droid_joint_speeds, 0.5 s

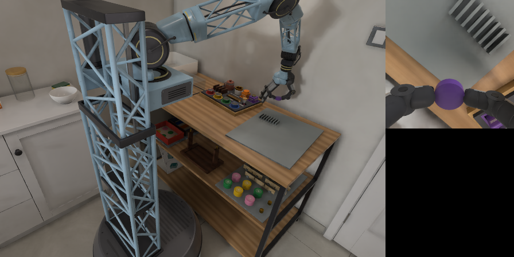R joints 30 67 34 76 -42 50 -119, 852 -153 891, 1 0 -100, -69 72 -1, 33, tips 0 -30 158, 30 95 176, 0 26 159, -30 94 176. Torso joints 636. Base. Camera -413 -721 1499, 59 59 -55, 73 -68 5

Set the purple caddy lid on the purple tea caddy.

[-0.29, -0.02, 0.00, 0.09, -0.01, -0.05, 0.35, 0.88, 0.000, 0.000, 0.000, 0.000, 0.000, 0.000, 0.000, 0.000, 0.000, 0.000, 0.000, 0.000, -0.001, 0.000, 0.000, 0.000]
